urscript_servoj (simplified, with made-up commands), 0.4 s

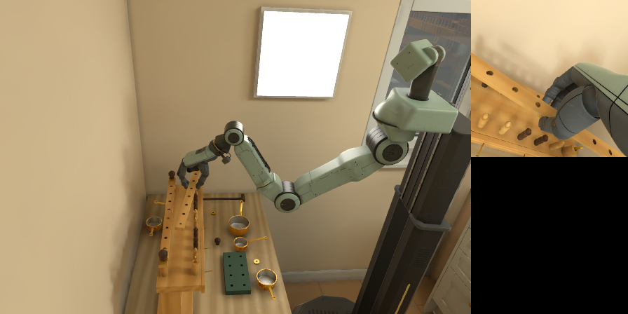R joints -2 46 101 0 -104 2, 763 42 395, 10 2 -100, 100 0 10, 22, tips 19 37 148, 30 77 150, 8 78 149, -13 52 67. Torso joints 667. Base. Camera 571 1096 1147, 3 -86 -51, -100 -7 5
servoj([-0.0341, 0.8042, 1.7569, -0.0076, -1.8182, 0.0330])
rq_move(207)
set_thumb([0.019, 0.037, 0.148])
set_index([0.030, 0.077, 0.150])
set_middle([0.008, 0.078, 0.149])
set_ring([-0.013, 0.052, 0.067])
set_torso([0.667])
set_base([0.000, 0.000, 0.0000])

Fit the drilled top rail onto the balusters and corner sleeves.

servoj([-0.1259, 0.7514, 1.7800, 0.0234, -1.8271, -0.0173])
rq_move(239)
set_thumb([0.023, 0.071, 0.135])
set_index([0.028, 0.061, 0.144])
set_middle([0.007, 0.062, 0.143])
set_ring([-0.013, 0.051, 0.068])
set_base([0.000, 0.000, -0.0001])
